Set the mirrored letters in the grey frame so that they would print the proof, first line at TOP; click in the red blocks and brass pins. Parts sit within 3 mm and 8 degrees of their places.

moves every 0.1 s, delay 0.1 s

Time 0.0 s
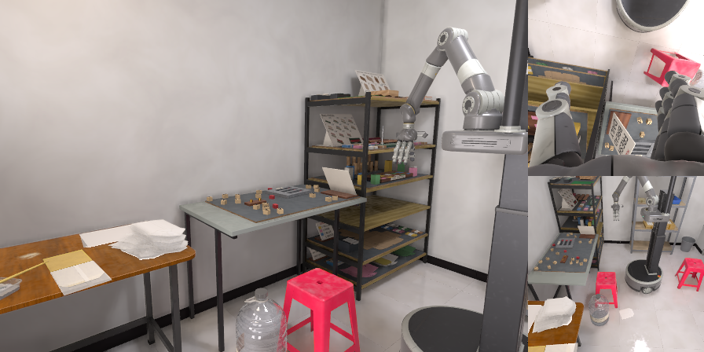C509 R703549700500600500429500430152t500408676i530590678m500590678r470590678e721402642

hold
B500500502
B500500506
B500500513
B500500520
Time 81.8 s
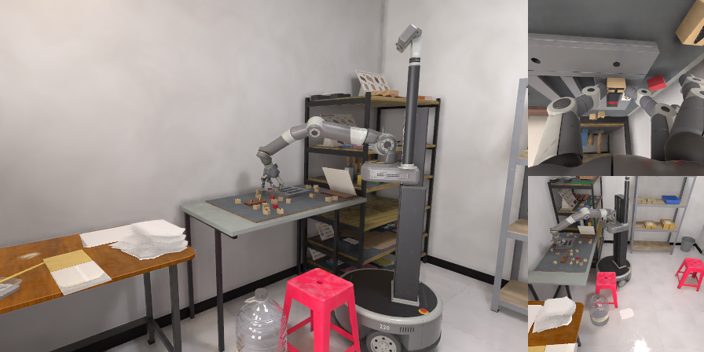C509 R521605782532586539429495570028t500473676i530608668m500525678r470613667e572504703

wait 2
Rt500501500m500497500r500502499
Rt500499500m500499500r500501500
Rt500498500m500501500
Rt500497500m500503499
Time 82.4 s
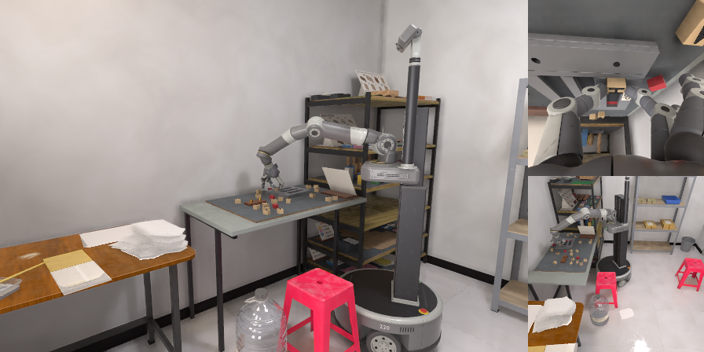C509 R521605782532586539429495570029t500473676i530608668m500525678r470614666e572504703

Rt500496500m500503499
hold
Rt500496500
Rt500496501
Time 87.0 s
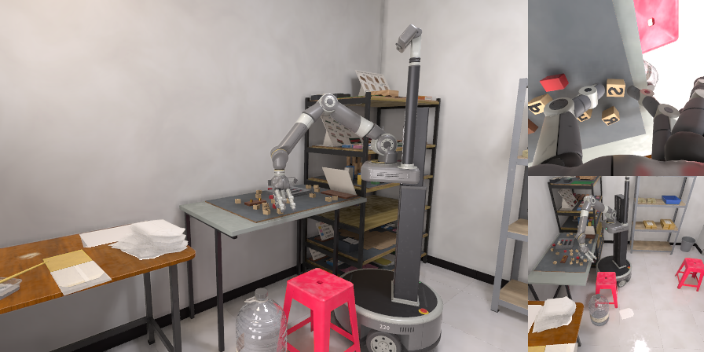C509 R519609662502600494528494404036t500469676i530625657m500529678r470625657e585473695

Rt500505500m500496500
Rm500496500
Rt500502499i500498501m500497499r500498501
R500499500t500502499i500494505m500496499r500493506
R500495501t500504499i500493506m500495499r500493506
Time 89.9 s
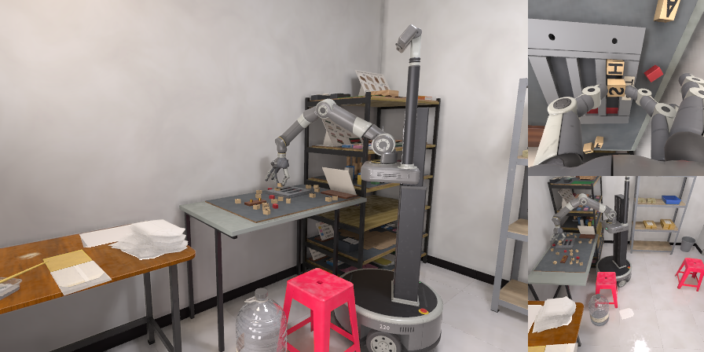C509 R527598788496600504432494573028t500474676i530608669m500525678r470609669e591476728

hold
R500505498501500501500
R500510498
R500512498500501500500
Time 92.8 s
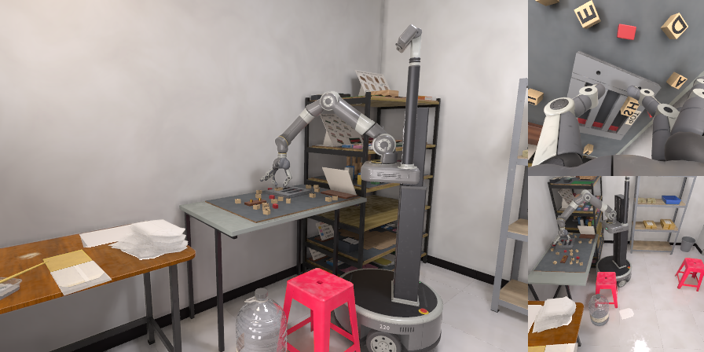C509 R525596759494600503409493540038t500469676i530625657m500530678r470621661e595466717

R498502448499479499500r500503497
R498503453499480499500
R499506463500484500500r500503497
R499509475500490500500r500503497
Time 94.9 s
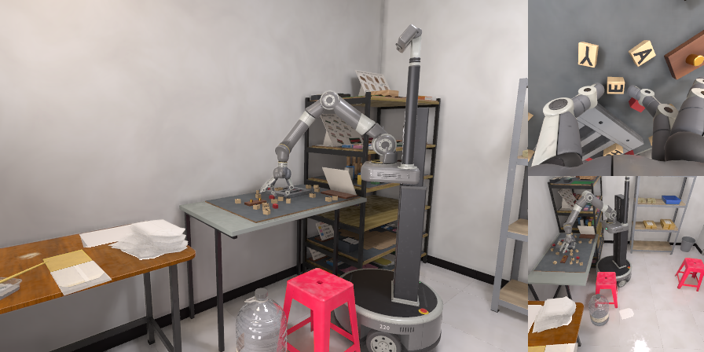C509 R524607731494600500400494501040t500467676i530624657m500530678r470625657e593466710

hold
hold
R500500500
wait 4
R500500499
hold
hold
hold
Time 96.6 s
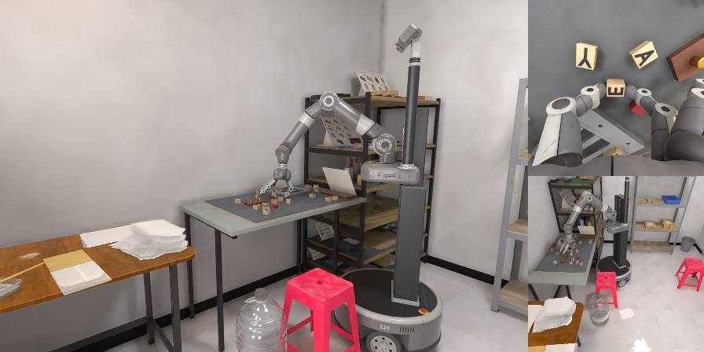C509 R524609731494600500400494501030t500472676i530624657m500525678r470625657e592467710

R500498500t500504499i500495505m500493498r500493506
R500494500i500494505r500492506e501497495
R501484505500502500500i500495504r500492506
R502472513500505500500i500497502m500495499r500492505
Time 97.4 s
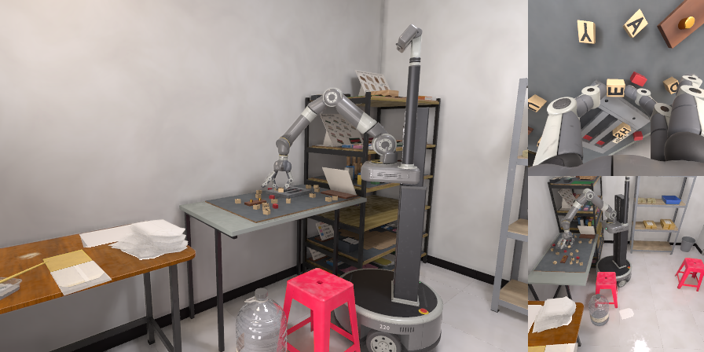C509 R526596744493600501402493518028t500473676i530612667m500524678r470610667e597461711

R507496561500523500500
R507498561500523500500i500499500m500494498
R507501560500522500500
R508504555500521500500i500498502
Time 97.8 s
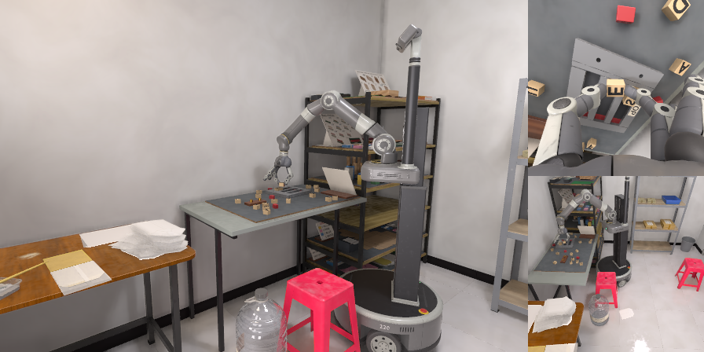C509 R529593771495600503415494552028t500473676i530615665m500524678r470609669e596466720

R506507543501517501500i500495503
R503510529501511501500
R502510515501506500500i500498501
R501507507i500499501
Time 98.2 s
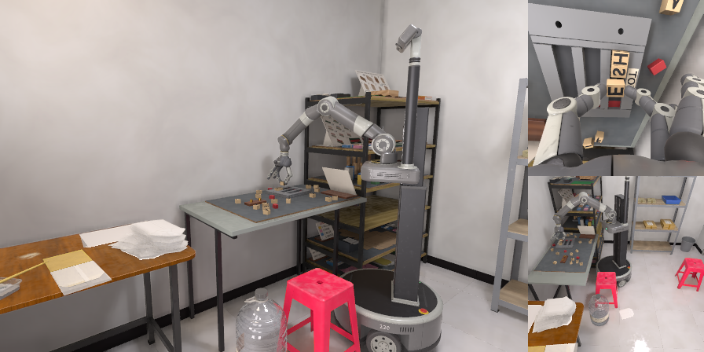C509 R532596790496600504431494572028t500473676i530610668m500524678r470609669e594474729

R500504501
hold
hold
hold
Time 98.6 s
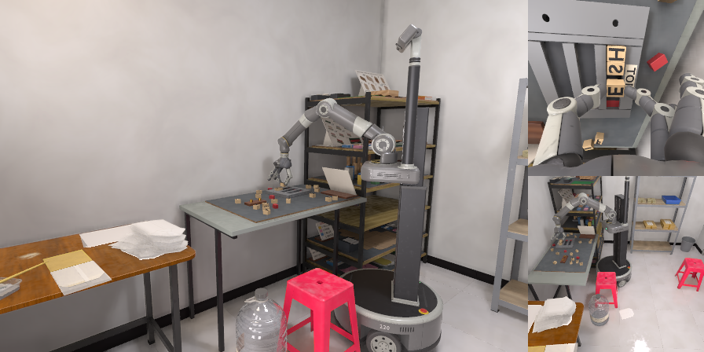C509 R532598792496600505432493573028t500473676i530609669m500524678r470609669e593475730

R500504499t500503499m500496499
R499509499t500501500m500499500
R499513499t500501500m500499500
R500513499t500501500m500499500
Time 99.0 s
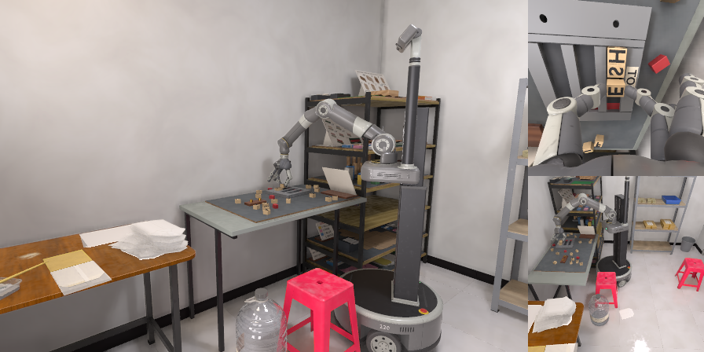C509 R532601792496600505432493573029t500472676i530609669m500525678r470609669e593476730

R499510499t500501500
R498506499
Rt500501500
R500501499
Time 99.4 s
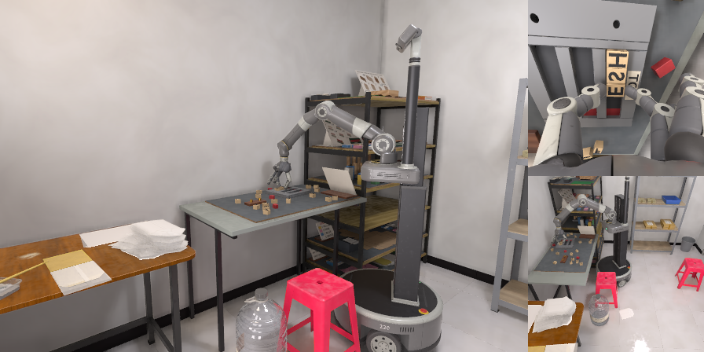C509 R531605791496600505432494573030t500472676i530609669m500525679r470609669e591479731

Rm500498499
Rt500501499
R500500500t500497499m500502499
Rt500495499m500504499
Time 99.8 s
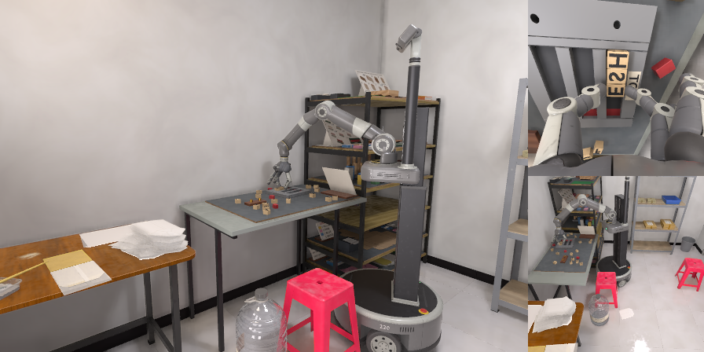C509 R531605791496600505432493573030t500472676i530609669m500525678r470609669e591479731

Rt500494499m500504499
Rt500497500i500505497m500504500r500504497
R500499500t500500501i500510493m500502501r500510493
R500496500i500511491r500512491
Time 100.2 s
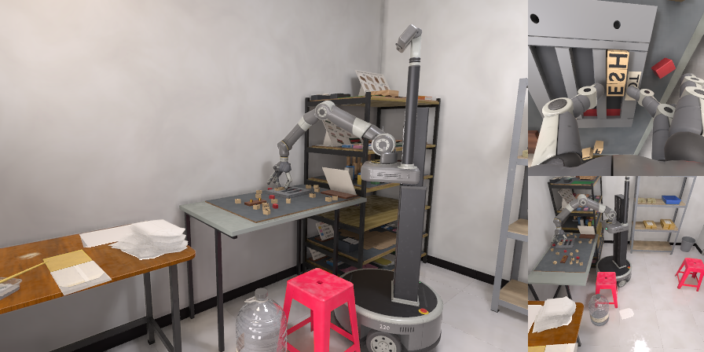C509 R531605791496600505432493573039t500467676i530614666m500530678r470613666e591479731

R499491497500497500500t500501500i500507494r500510492
R497485483500488500500i500505496r500506495
R493481467500478500500i500509492r500504497
R490485452500467500500i500508493
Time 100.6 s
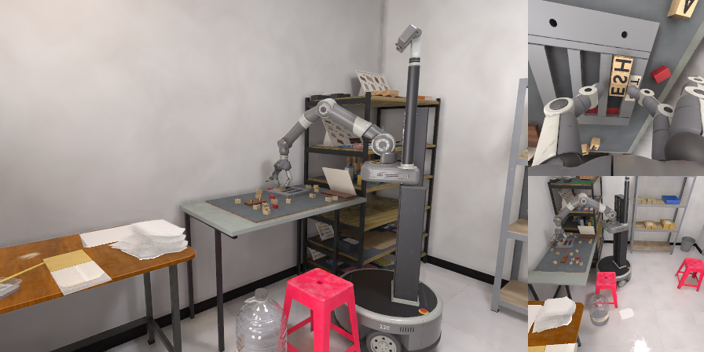C509 R530600786495600504423493564038t500468676i530619662m500530678r470623658e593475729

R488491444500460500500i500505496
R487495440499458499500
R487496439499457499500
R487498440500457500500
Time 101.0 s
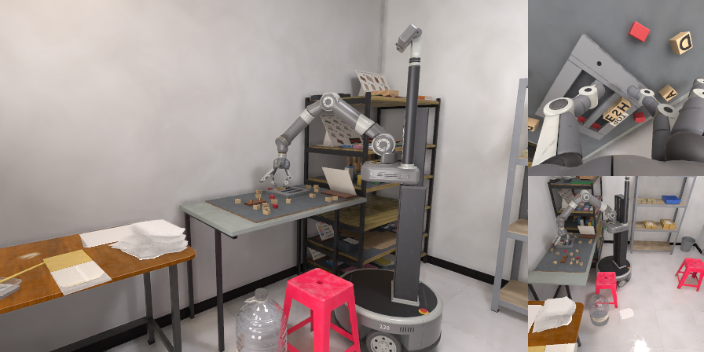C509 R524596761493600501401493508038t500468676i530624657m500530678r470625657e596467723

R487498440500458500500
R487499440500458499500
R486500439499458499500
R486500439499458500500
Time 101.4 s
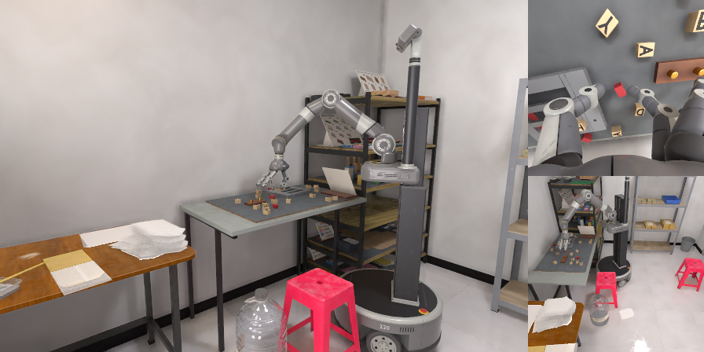C509 R519595734495600497417494444038t500468676i530625657m500530678r470625657e597464718

R486499440500458500500e491504485
R486500440500458500500e489507484
R486501439499458500500
R486501439499457500500
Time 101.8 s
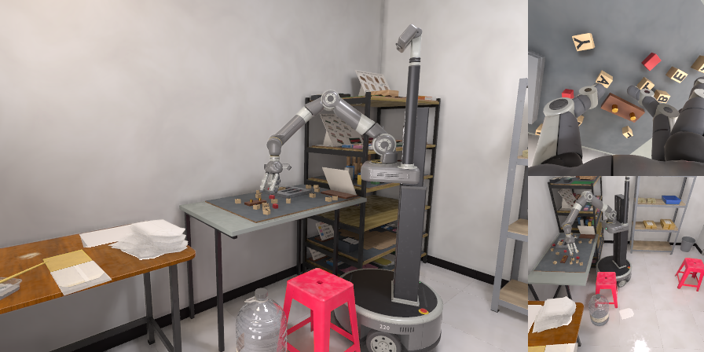C509 R511595703498600494477494403038t500468676i530625657m500530678r470625657e591467710

R487501440500457500500
R487501439500458500500
R487502440500459500500
R488503445500461500500
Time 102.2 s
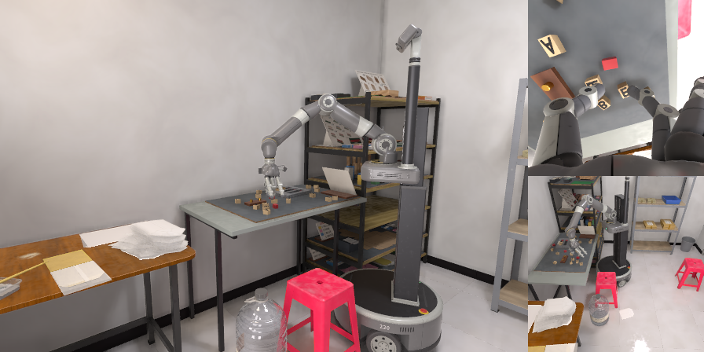C509 R506596680502600495534494406038t500468676i530625657m500530678r470625657e586473704

R489504451500466500500
R492506463499474501500
R494508475499483501500
R497507488500492500500
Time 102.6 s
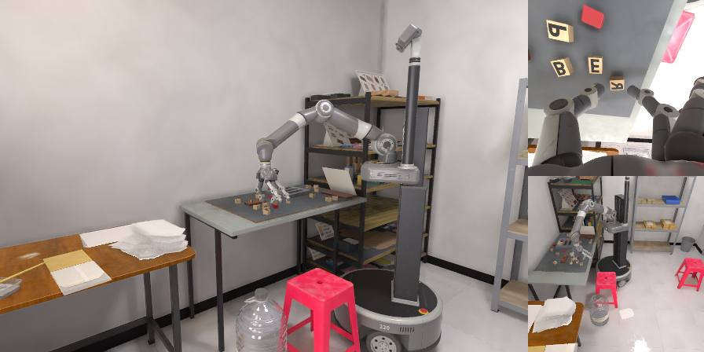C509 R502598660504600496573494432038t500468676i530625657m500530678r470625657e580481695

R499504496500497500500
R500502499
hold
hold
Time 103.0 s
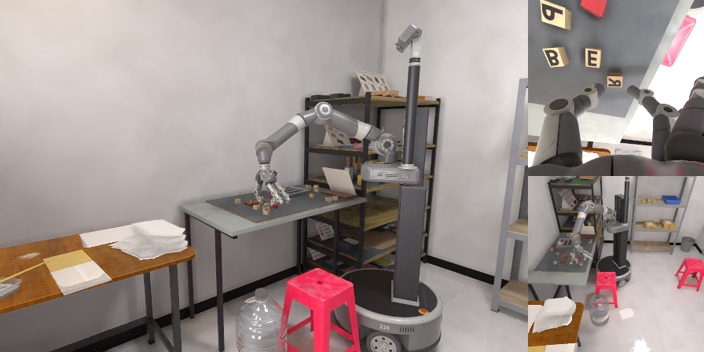C509 R501600658505600496577494436038t500468676i530625657m500530678r470625657e578484693

hold
R500506501t500499500m500501499
R500513501
R500516500m500501500
R500515500
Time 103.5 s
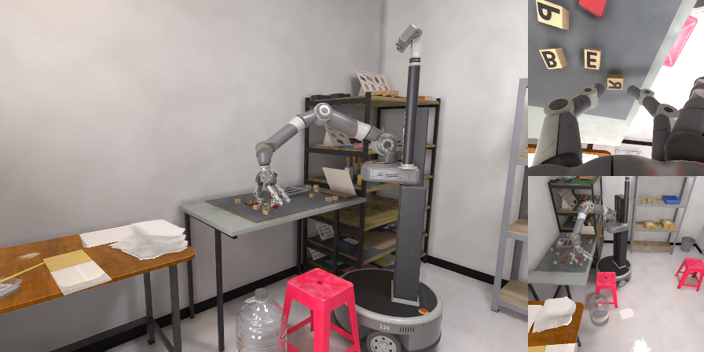C509 R501603658505600496577494436039t500468676i530625657m500530678r470625657e578486694

R501512501
R500508501
R500503500
hold
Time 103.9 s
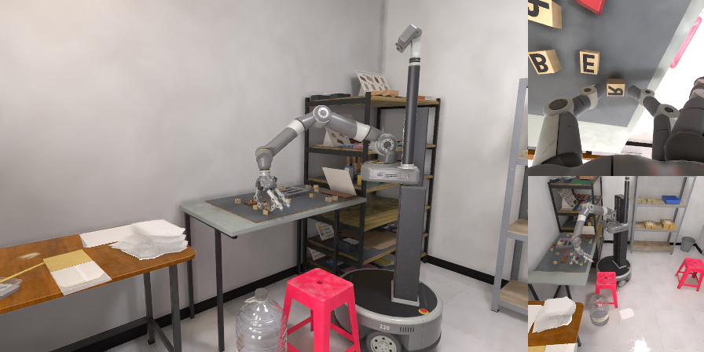C509 R501608658505600496577494436040t500467676i530625657m500531678r470625657e576489693

R500500500
hold
Rt500504500m500496500
Rm500495500
Rt500504500m500495500
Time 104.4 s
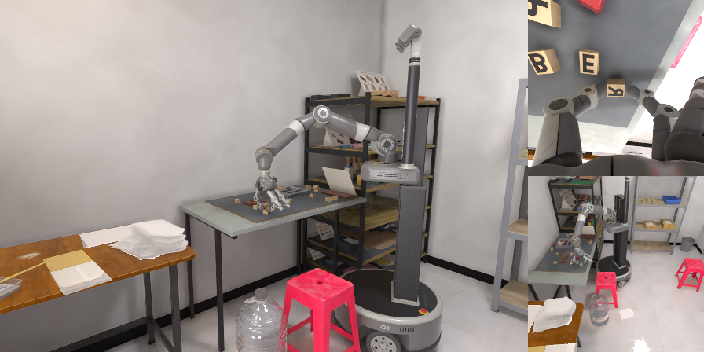C509 R501609658505600496577494436035t500470676i530625657m500528678r470625657e576489693

Rt500504500m500495500
Rt500504500m500496500
Rt500502500i500498502m500495499r500499501
R500499500t500502499i500495505m500495498r500496504
R500495500t500504499i500493506m500494498r500494505
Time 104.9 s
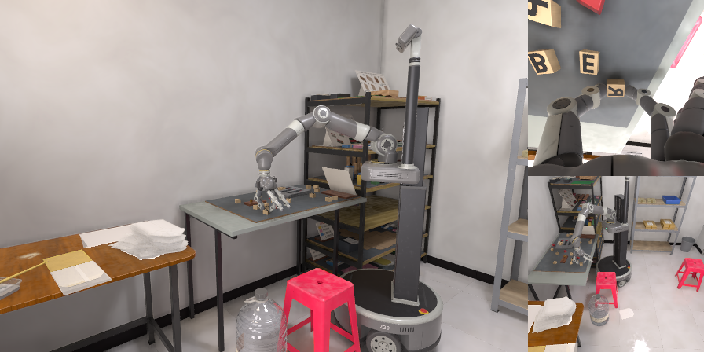C509 R501609658505600496577494436029t500473676i530625657m500525678r470624657e576489693

R501490503500502500500r500494505
R504480514500510500500i500495504r500495504
R507473528500519500500i500496503r500495504
R511475546499530500500
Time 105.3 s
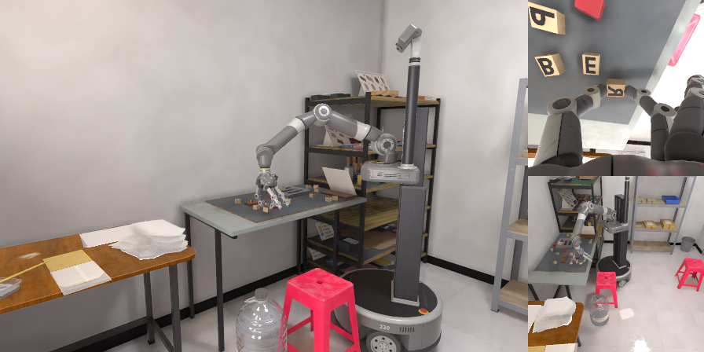C509 R502604661504600496572494431028t500473676i530618663m500524678r470618663e578485695

R515483559499539500500i500497502r500497502
R517489564500543500500i500497502
R517492564500543499500i500496502r500498501
R517495564500543499500i500496502r500497502
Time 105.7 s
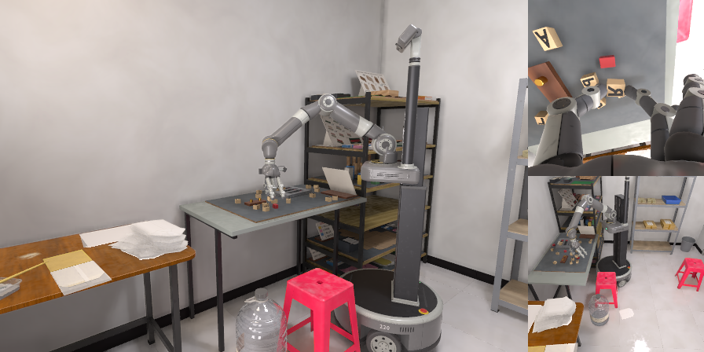C509 R508596684500600494525494403028t500473676i530614666m500524678r470613666e588471706

R517496565500543499500
R517496565500543499500i500498501r500497502
R517497565500543499500e513490511
R516499564500543499500
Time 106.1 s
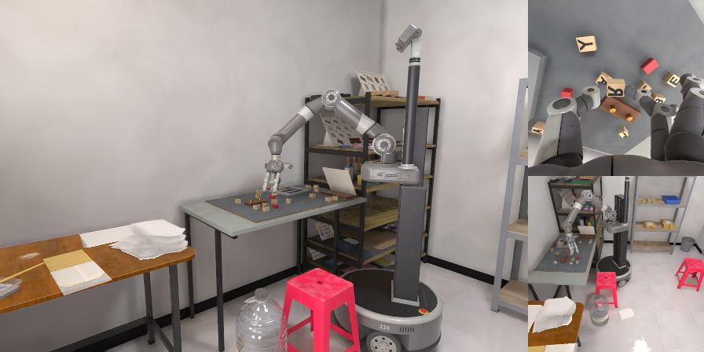C509 R517593717497600494451494413028t500473676i530609668m500524678r470610668e597463715

R516499564501543500500
R517499564501543500500
R517499564500543500500
R516500564500543500500
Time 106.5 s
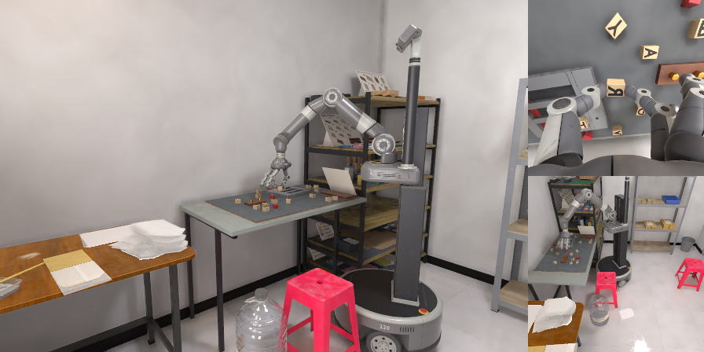C509 R523593742495600497411494455028t500473676i530609668m500524678r470610668e599462719

R516502564501543499500
R516502563501543499500
R515502562501543500500
R515504558500539500500
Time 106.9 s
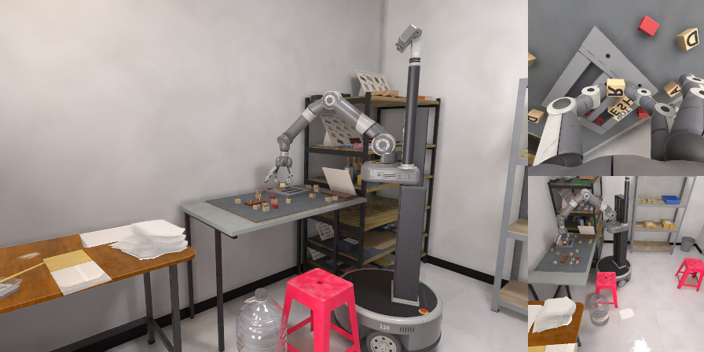C509 R530593771495600501402495521028t500473676i530609668m500524678r470610668e599465725

R513505551500534500500
R510507539501526500500
R506509525501517500500
R503508512501509501500
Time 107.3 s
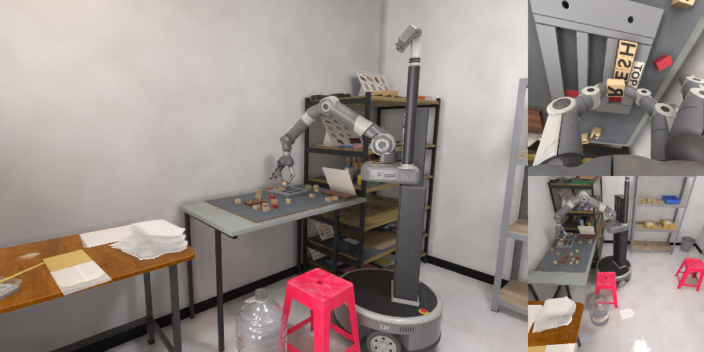C509 R536596793496600503426495568028t500473676i530609668m500524678r470610668e597472732

R501505504
hold
hold
hold
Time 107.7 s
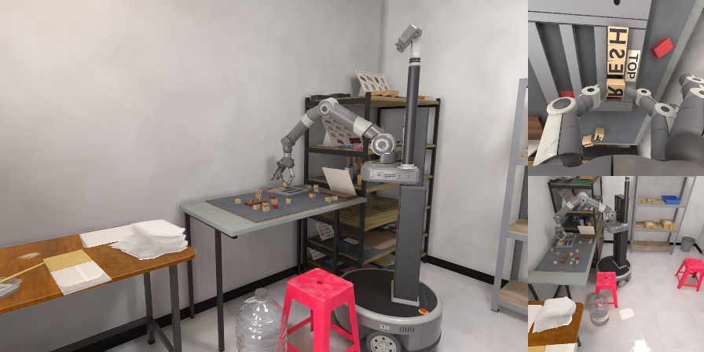C509 R537598797496600504432494573028t500473676i530609668m500524678r470610668e596474733

hold
R499504500
R499510499
R499513499
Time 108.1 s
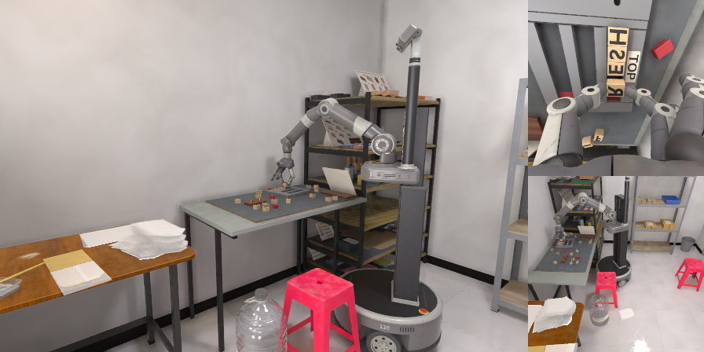C509 R537600796496600504432494573028t500473676i530609668m500524678r470610668e596475733

R499512499
R499509499
R499507499
R499503499
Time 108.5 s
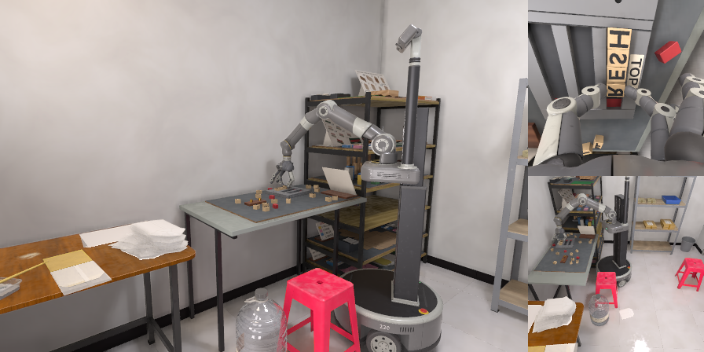C509 R536605796496600504432494573028t500473676i530609668m500524678r470610668e594478734

hold
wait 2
Rt500502500m500498500
Rt500501500m500499500
Rt500498500m500501500
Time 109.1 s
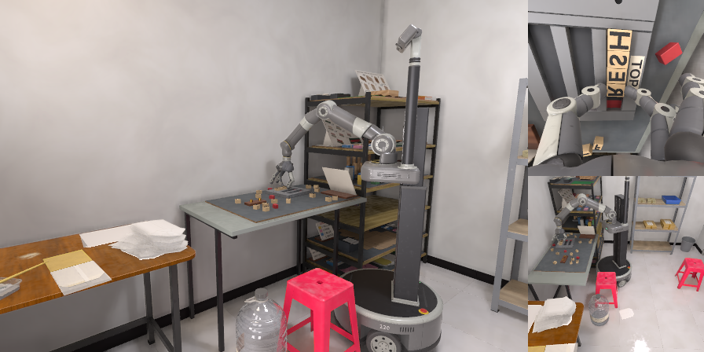C509 R536605796496600504432494573028t500473676i530609668m500524678r470610668e594478734

Rt500497500m500503500
Rt500496500m500503500
hold
Rt500497500
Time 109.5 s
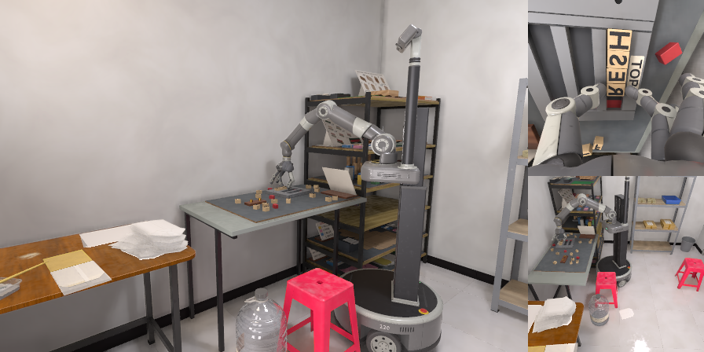C509 R536605796496600504432494573035t500470676i530609668m500528678r470610668e594478734

hold
R500498500
R500494500
R507487504500501500500i500506496m500501500r500505496
R519479512500503500500t500501500i500510493r500510493
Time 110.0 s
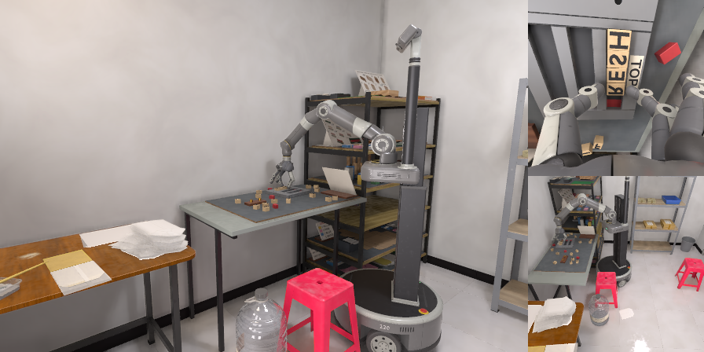C509 R536604796496600504432494573037t500468676i530609668m500528678r470610668e594477734

R534479521500506500500i500511493r500512491
R547486528500508500500i500509494r500509493
R554494532499510500500i500506495r500505495
R556498534499510500500i500503497r500503497
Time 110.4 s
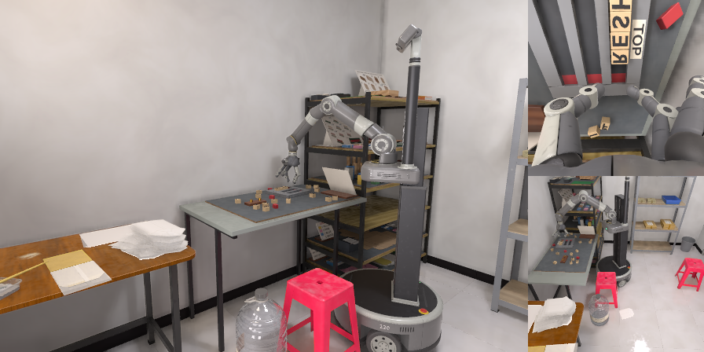C509 R550596804496600505438493578037t500469676i530621660m500529679r470621660e601470736

R553501532500509499500i500503497r500502498
R547503529500508499500i500505496
R538506523500507500500r500501499e509502513
R528509517500505500500i500503497e505504510
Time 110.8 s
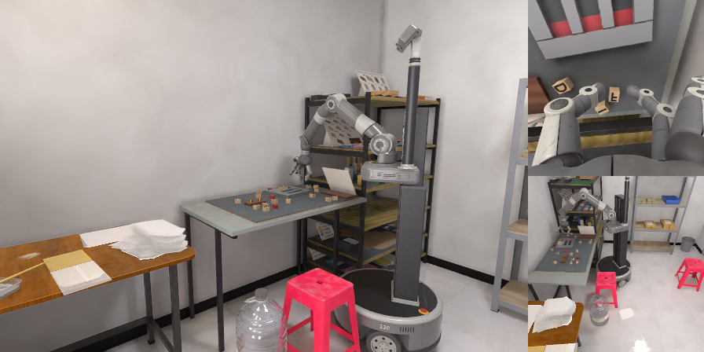C509 R576597819497600505451494587037t500469676i530623658m500529679r470624657e611468745

R516509510501503499500
R506507504
R501504500500500500500
hold
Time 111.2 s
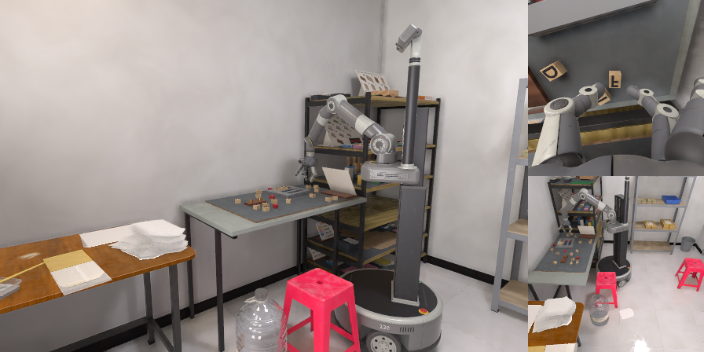C509 R582600823497600505455494589037t500469676i530625657m500529679r470624657e611469747

hold
hold
hold
hold
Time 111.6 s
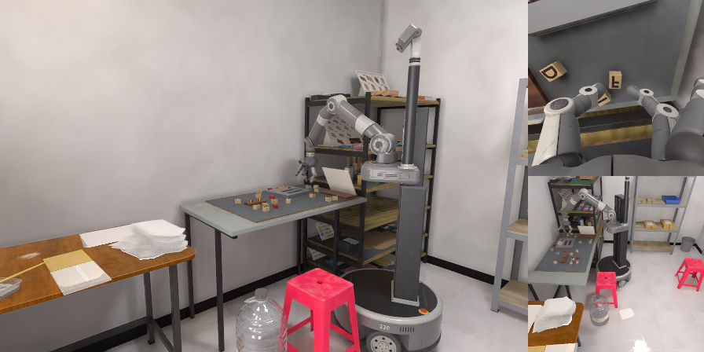C509 R582600823497600505454494589037t500469676i530625657m500529679r470624657e612469748

R500506500t500502500m500499500
R499513500
R499516500t500501500
R499515499
